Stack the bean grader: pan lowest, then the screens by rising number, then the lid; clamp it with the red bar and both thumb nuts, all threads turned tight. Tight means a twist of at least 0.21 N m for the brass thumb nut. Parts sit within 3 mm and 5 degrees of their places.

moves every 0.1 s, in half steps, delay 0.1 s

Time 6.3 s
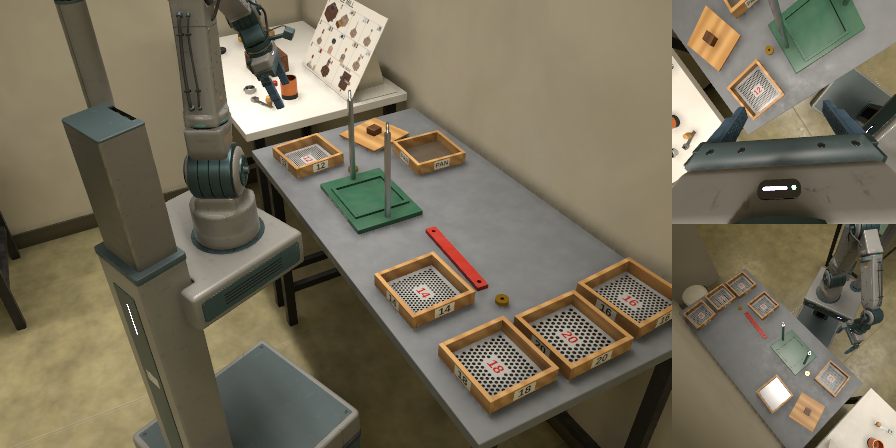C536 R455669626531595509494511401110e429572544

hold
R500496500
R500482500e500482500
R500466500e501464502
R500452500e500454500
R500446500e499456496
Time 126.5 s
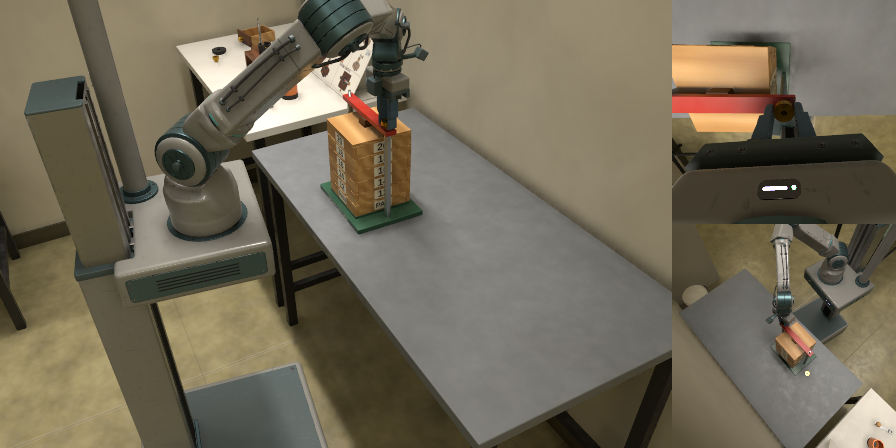C536 R520669579500600500549500413028e494581500

R500500500
hold
hold
hold
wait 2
R500500500500508500500
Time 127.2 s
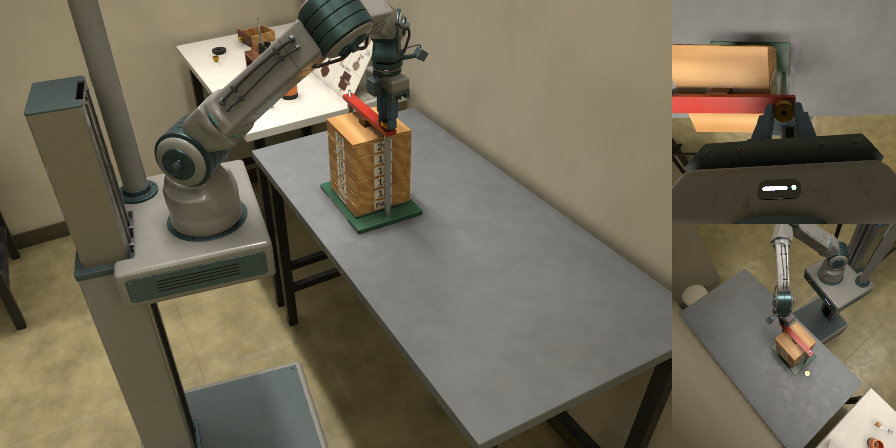C536 R520669579500600500549500413028e494581500

R500500500502544499500
R500500500502586499500
R502500499500608500500
R502500499500612500500
R502500499502612499500
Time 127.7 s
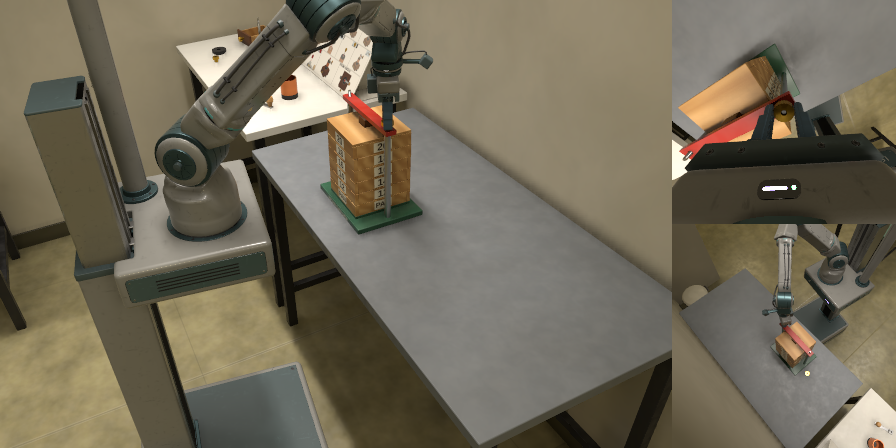C536 R520669579500600500479500402028e488574505

R502500499501612498500e471472528
R502500499499612498500
R502500499499612498500
R501500498499612498500
R501500498501610498500
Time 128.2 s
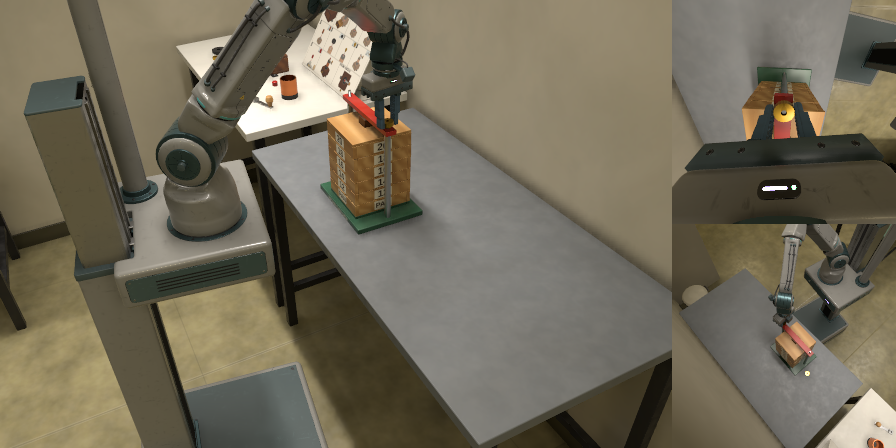C536 R520669579500600500406500467028e480567514

R501500498499610498500
R501500498499612498500
R501500498499612498500
R499500498499612498500
R499500498499612498500e482490522
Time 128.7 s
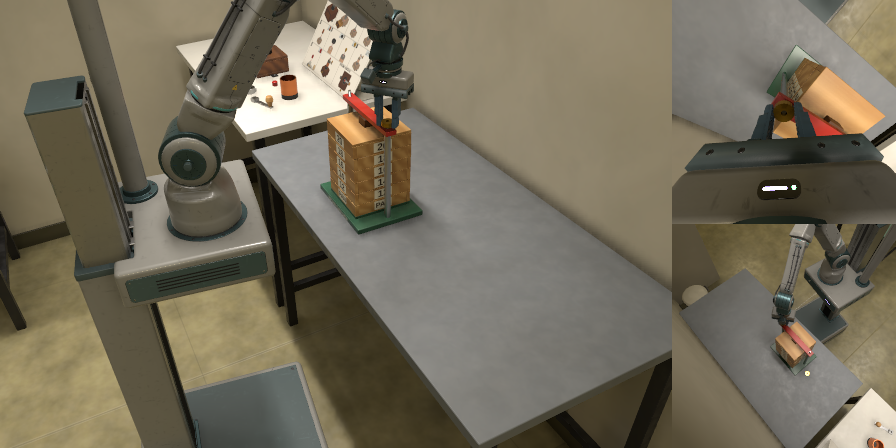C536 R520669579500600500422500563028e473563522

R499500498499612498500
R499500498499612498500
R499500498500612500500
R499500498500610500500
R499500498500610500500
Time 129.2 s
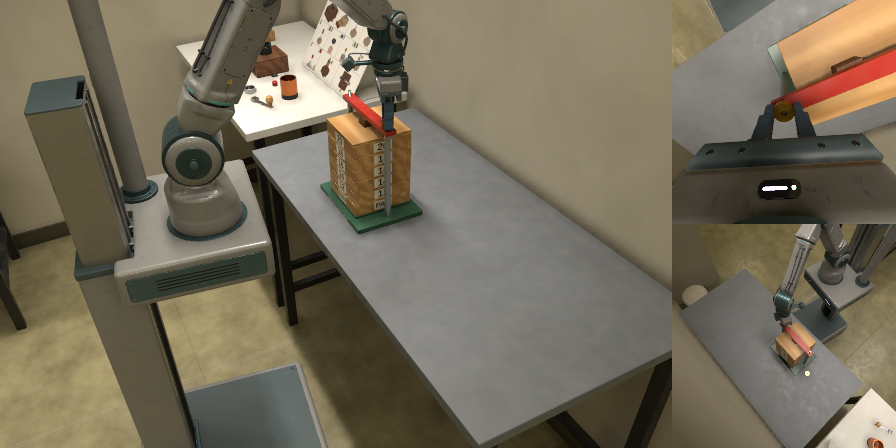C536 R520670579500600500513500599028e469561528

R499500498500612500500
R499498498500612500500
R499498498500612500500
R499498498500612500500e488498516
R499498498500612500500
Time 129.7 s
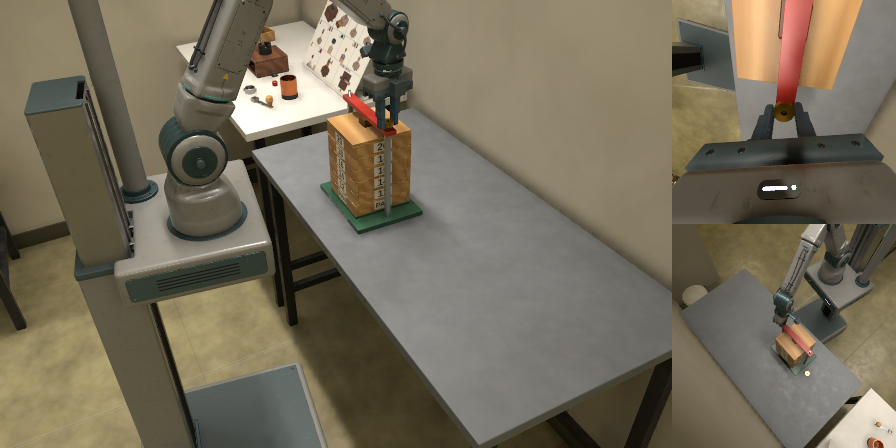C536 R520670579499600500591501541028e465560533

R499498498500612500500
R500498500500612500500
R500498500500610500500
R500498500500610500500
R500498500500604500500
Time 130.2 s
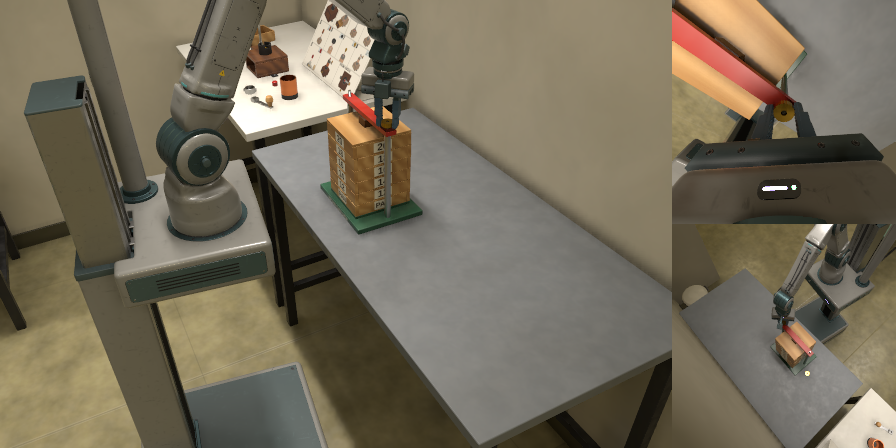C536 R520670579499600501583501444028e461560538

R500498500499566498500
R502498499499526498500
hold
hold
R502498499500500500511
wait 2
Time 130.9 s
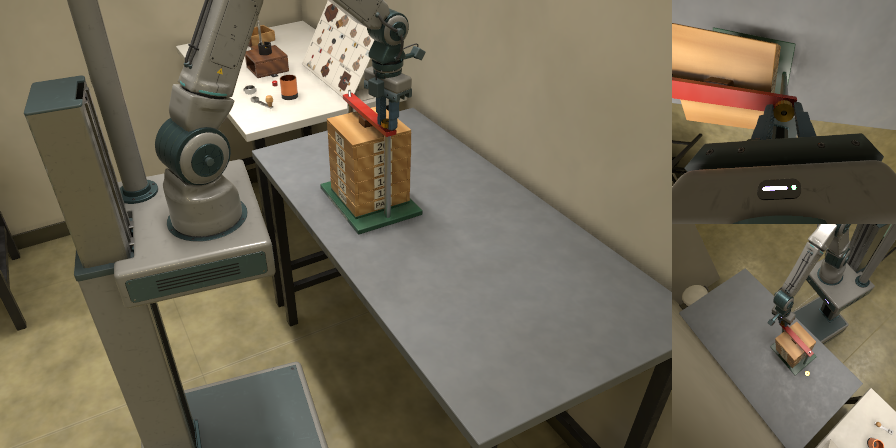C536 R520670579499600501562501421028e460560540

hold
hold
R499500498
R498500499500492500500
R498500499500454500500
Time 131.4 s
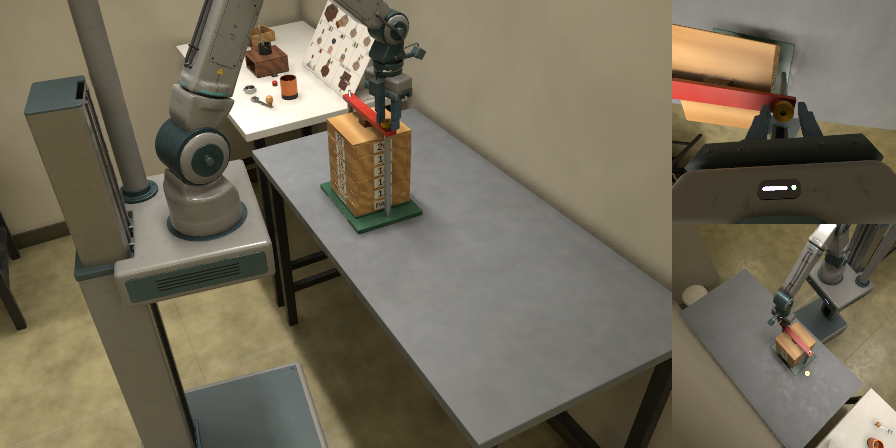C536 R520669579500600501564501423039e460560540

R500500500500412500500
R500502500500392500500
R500502500500388500500
R500500500500388500500
R500498500498388501500
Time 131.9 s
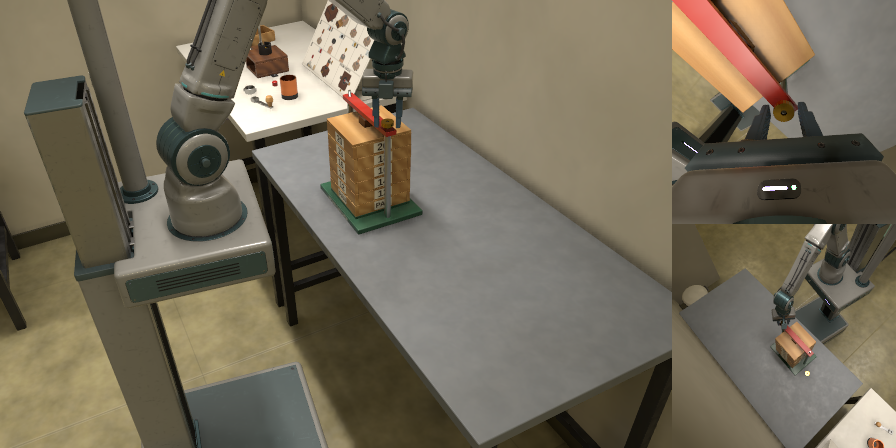C536 R520670579500600500600500503039e463560536

R500500500498388501500
R500500500501388502500
R499500498501390502500
R499500498500390500500
R500500500500388500500
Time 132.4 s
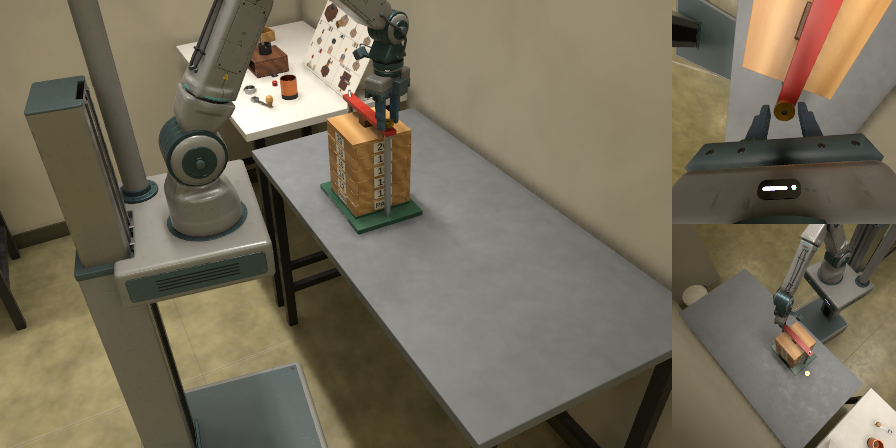C536 R520669579500600500550501587039e466560531

R501500502500388500500
R502500499500388500500
R500500500498388501500
R500500500498388501500
R500500500500390500500e521508473
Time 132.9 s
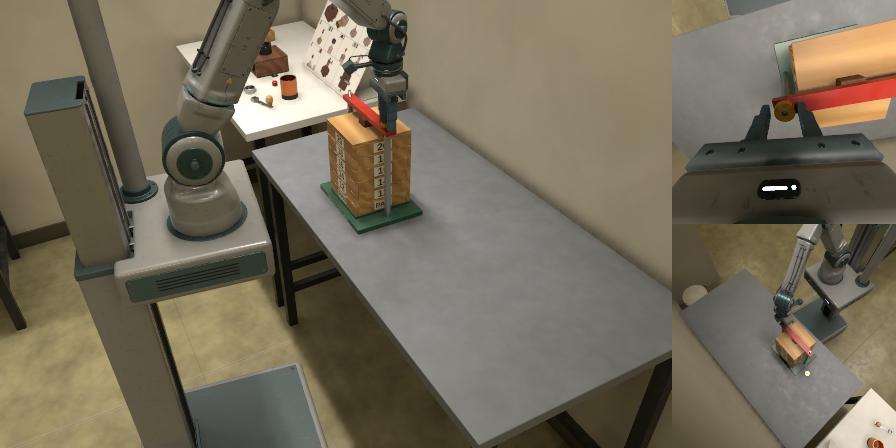C536 R520669579500600499451501587039e470561526

R499502498501390502500
R499500498498388501500
R501500502500388500500
R499500502500388500500
R501500498500388500500
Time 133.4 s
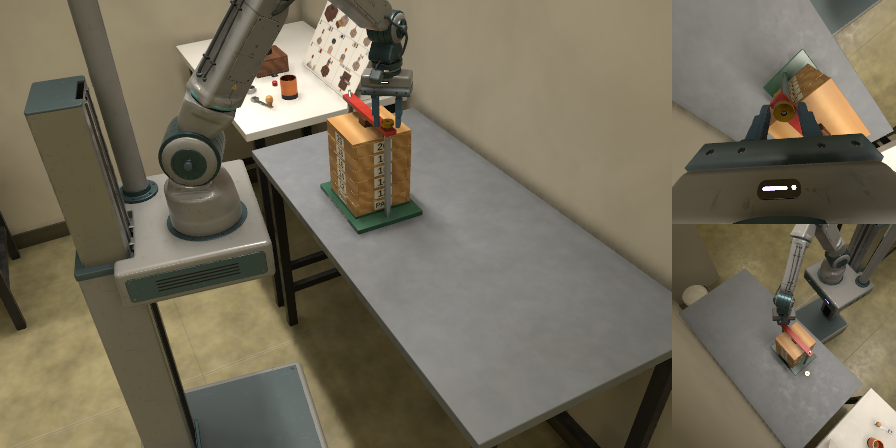C536 R520669579501600500400501494039e475564519

R500500500498388501500e528518469
R500502500498390501500
R500500500500390500500
R500500500501388502500
R500500500501388502500
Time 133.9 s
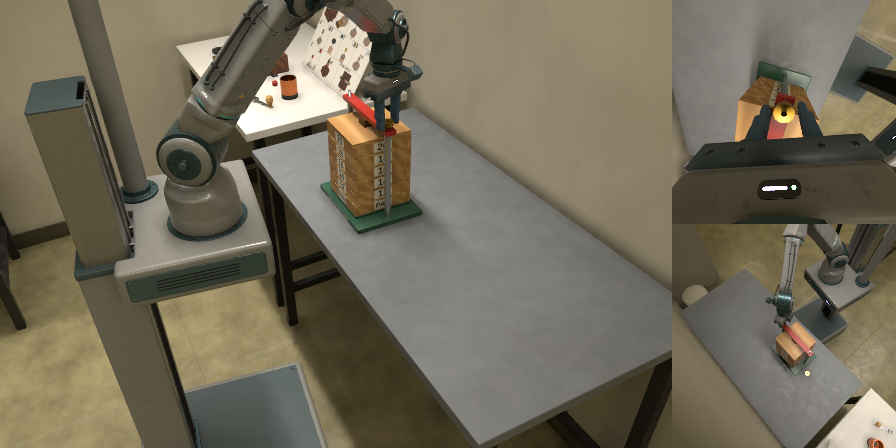C536 R520669579501600500444501417039e482568511

R500502500500388500500
R498500501500388500500e534532467
R498500501500390500500
R502500499500390500500
R500502500500388500500
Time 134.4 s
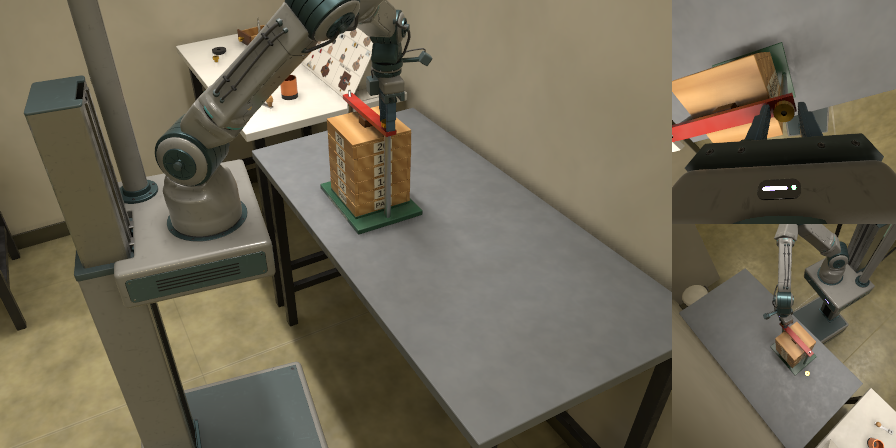C536 R520670579500600501541501409039e491577502

R498500501500396500500
R500500500500434500500
hold
R500500500500496500500
hold
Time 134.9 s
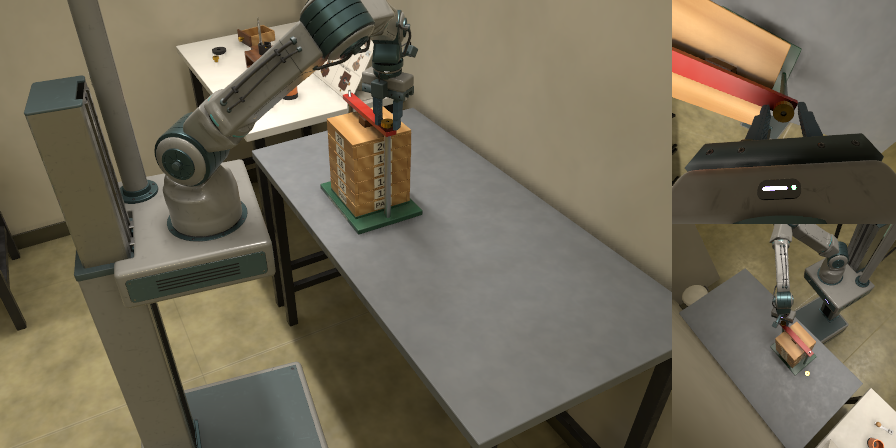C536 R520670579500600501580501441039e494582499

R500500500500500500461
hold
hold
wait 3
R500500500500546500500e492490509
R500500500500592500500
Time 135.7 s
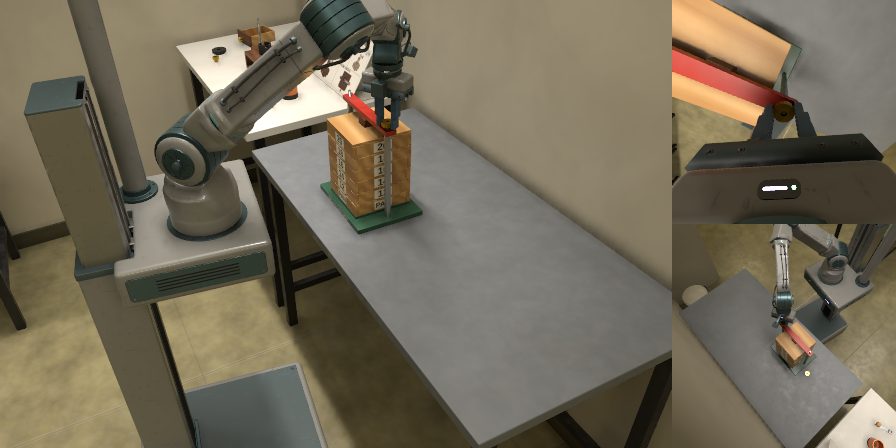C536 R520670579500600501573501431029e494581500

R500500500500612500500
R500500500500612500500
R500500500500612500500
R500500500500612500500
R500500500500612500500
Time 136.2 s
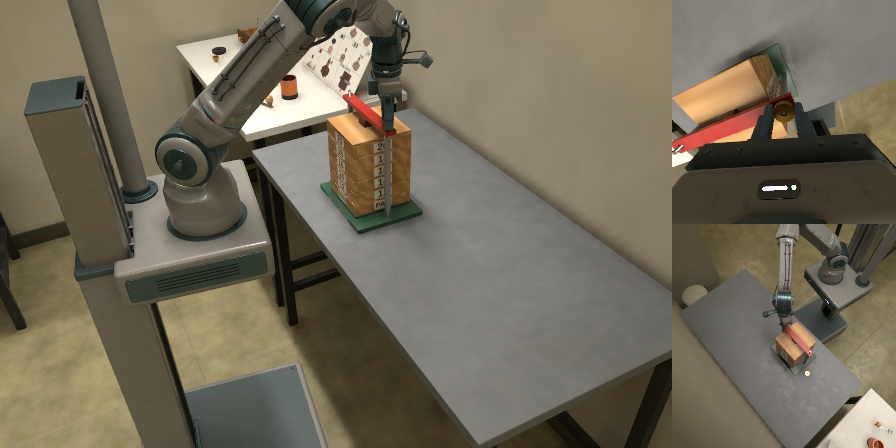C536 R520670579500600501489501401029e485571508

R502500499500610500500
R502500499500610500500e473478527
R501500498499612498500
R501500498499612498500
R501500498499612498500
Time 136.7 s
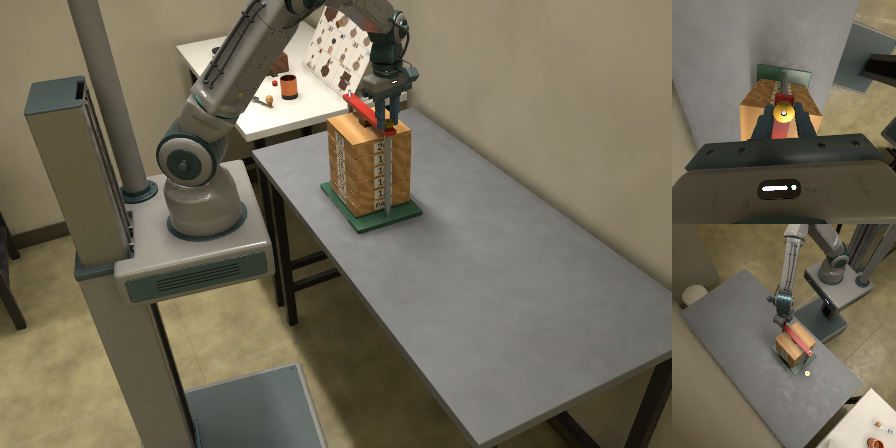C536 R520670579500600500410500457029e478565516

R501500498499612498500
R501498498499612498500
R499498498499612498500e480490523
R499498498499612498500
R499498498499612498500
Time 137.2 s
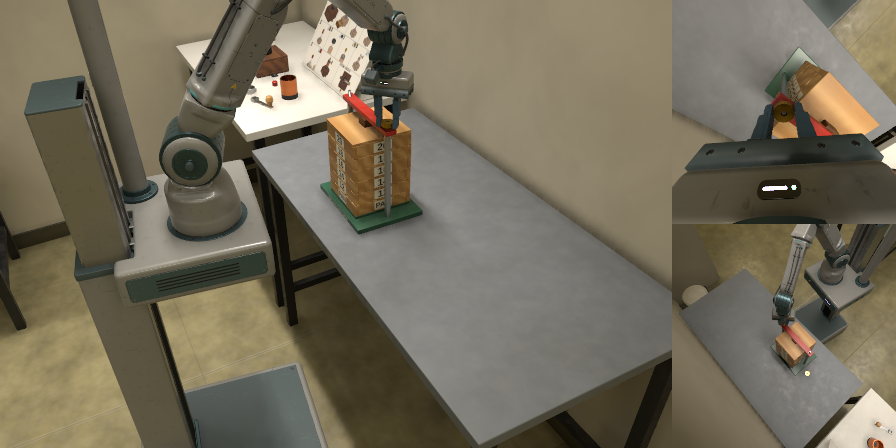C536 R520670579500600500416500555029e472562523

R499498498499612498500
R499498498499610498500
R499498498499610498500
R499498498498612499500
R499498498498612499500
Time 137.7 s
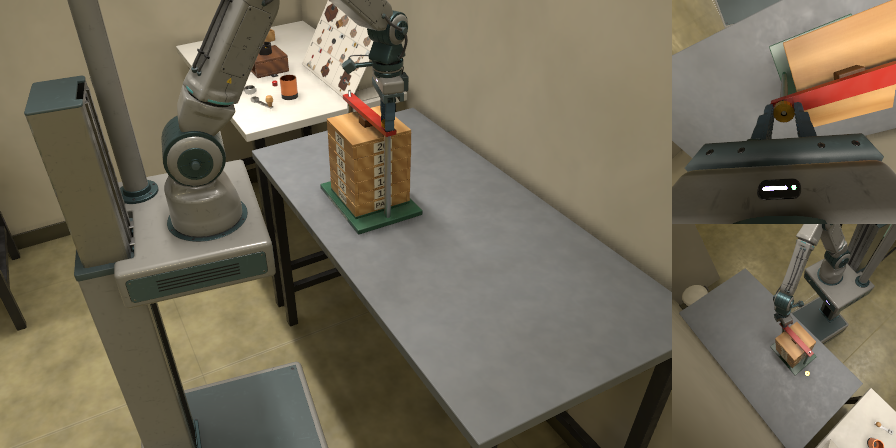C536 R520670579499600500503500600029e467561530

R499498498499612498500
R499498498500612500500
R499498498500612500500
R499498498500612500500e490498516
R499498498500612500500
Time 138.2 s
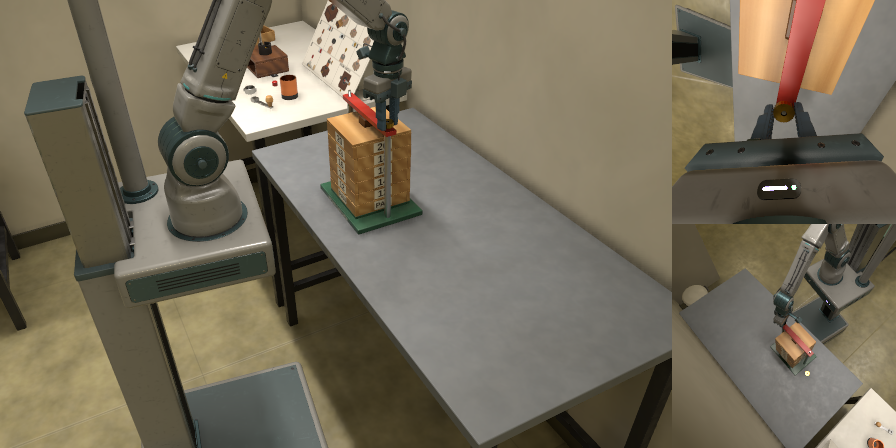C536 R520670579499600500587500549029e464560535

R499498498500612500500
R499498498500610500500
R499498498500612500500
R499498498500612500500
R499498498500604500500
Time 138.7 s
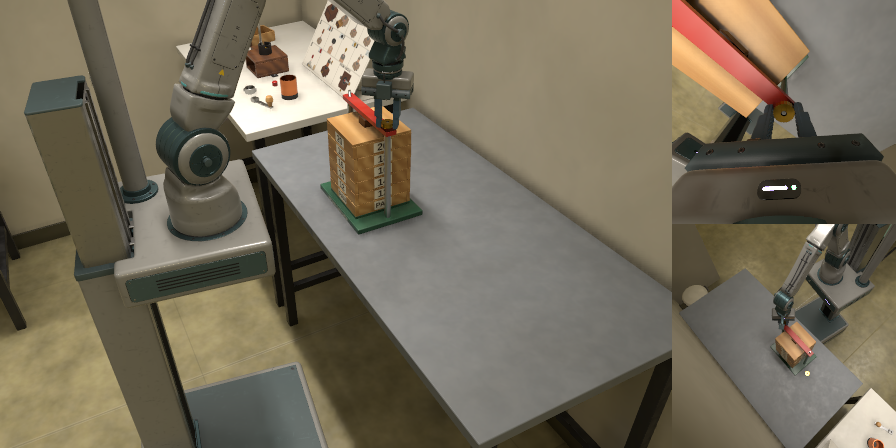C536 R520670579499600501587501451029e460560540

R499498498500566500500
R499498498500526500500
hold
hold
R499498498500498500511
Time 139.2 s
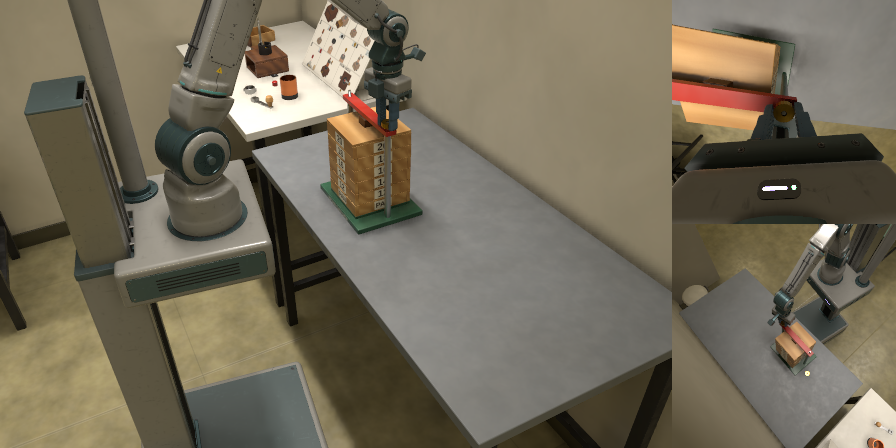C536 R520670579500600501561501421029e459560542

hold
hold
hold
R501500502500492500500
R500500500500454500500
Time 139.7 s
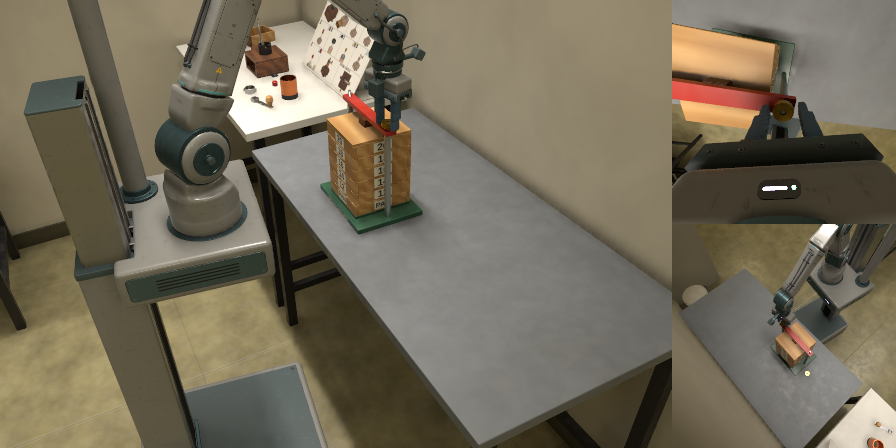C536 R520670579500600501562501422040e459560542

R500500500500414500500
R500500500500392500500
R500500500500388500500
R499500498498388501500
R499500498498390501500
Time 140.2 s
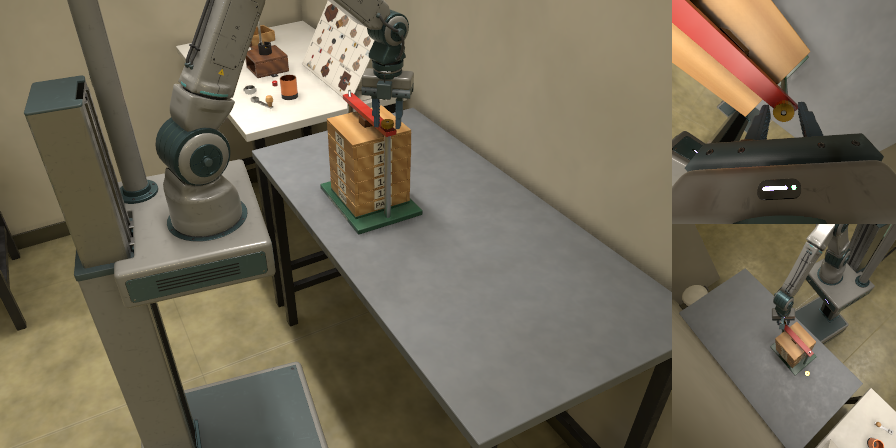C536 R520670579499600500600501492040e462560538

R500500500500390500500
R500500500501388502500
R500498500501388502500
R500500500500388500500
R500500500500388500500
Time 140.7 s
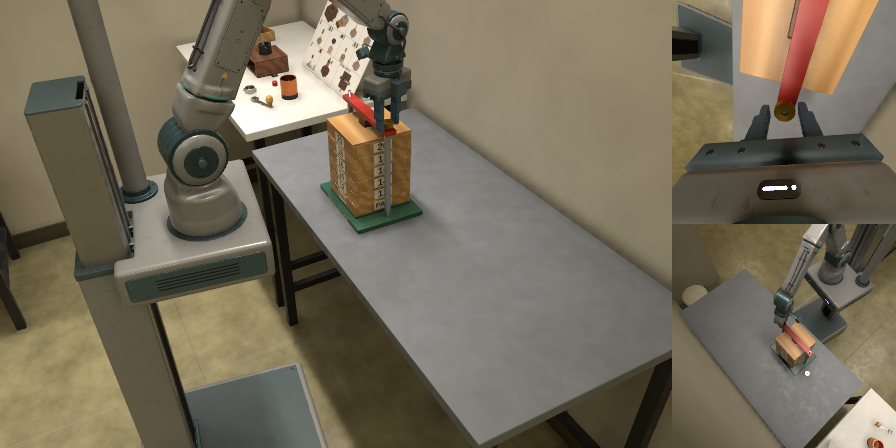C536 R520670579499600500559501581040e465560533

R500500500498390501500e518504476
R502500499498390501500
R502500499500388500500
R500498500501388502500
R498500501501390502500
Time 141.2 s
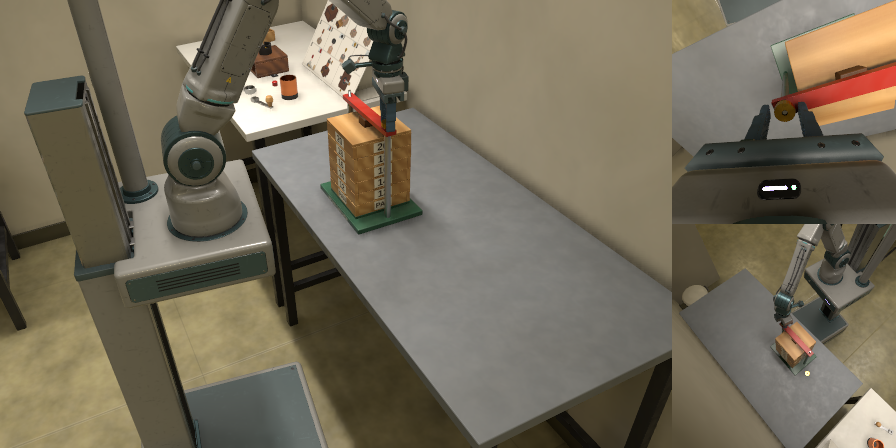C536 R520670579500600499462501592040e469561527

R500500500500390500500
R500500500500388500500
R500500500498388501500
R502500499498388501500e524512470
R500500500500388500500
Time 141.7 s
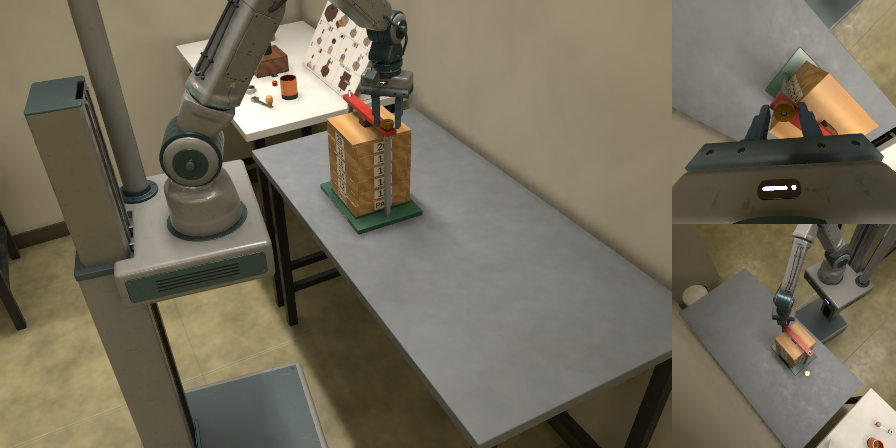C536 R520670579501600499401501516040e474563521

R499500498500390500500
R498500501500390500500
R501500502500388500500
R502500499500388500500
R499500498498390501500e533526465
